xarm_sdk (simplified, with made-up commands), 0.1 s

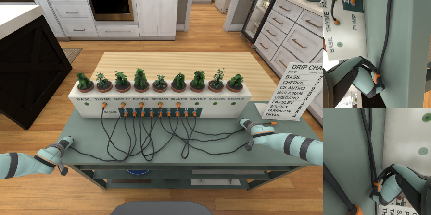R 520 -450 783, 27 -59 -76, 91 41 0, 3, tips 13 28 90, 15 50 91, 5 36 55. L 418 462 782, 23 61 -76, -94 34 -1, 2, tips 15 -29 90, 16 -50 91, 5 -38 53. Base. Head 0 45. Camera 114 -1 1412, 65 0 -76, 0 -100 0
right.set_servo_cartesian([519.9, -450.2, 783.4, 179.7, 40.1, 113.9])
right.set_gripper_position(30)
right.move_thumb(13.4, 27.6, 89.9)
right.move_index(15.1, 49.7, 91.4)
right.move_middle(5.4, 36.4, 55.2)
left.set_servo_cartesian([417.7, 461.8, 781.5, -179.6, 40.3, -109.8])
left.set_gripper_position(25)
left.move_thumb(15.2, -29.0, 89.6)
left.move_index(16.0, -50.2, 91.0)
left.move_middle(5.3, -37.6, 53.2)
base.move(0.0, 0.0, 0.0)
head.move(0.0, 44.6)

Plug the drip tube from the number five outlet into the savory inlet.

right.set_servo_cartesian([521.2, -443.5, 802.4, 180.3, 39.9, 116.8])
right.set_gripper_position(0)
right.move_thumb(17.3, 45.3, 80.6)
right.move_index(19.2, 32.7, 80.3)
right.move_middle(5.4, 36.4, 53.6)
left.set_servo_cartesian([416.8, 462.4, 778.2, -179.9, 40.2, -110.0])
left.set_gripper_position(0)
left.move_thumb(19.0, -45.0, 79.6)
left.move_index(18.0, -35.1, 82.8)
left.move_middle(5.3, -37.1, 53.4)
